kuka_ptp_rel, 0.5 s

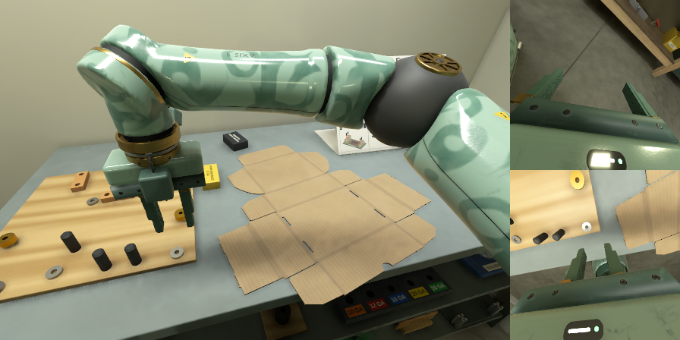R joints 123 5 -90 84 -111 114 42, 497 37 970, 1 0 -100, 0 -100 0, 34. L joints -1 26 -47 36 78 -77 45, -113 357 383, -86 -8 -51, -27 91 31, 110. Torso joints 184. Base. Head -14 34. Camera 224 -22 1234, 80 -20 -56, -25 -97 0

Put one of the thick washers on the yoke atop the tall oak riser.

R: PTP_REL {A1 -2.00, A2 -1.27, A3 -1.15, A4 -2.12, A5 -0.93, A6 -1.80, A7 -0.27}
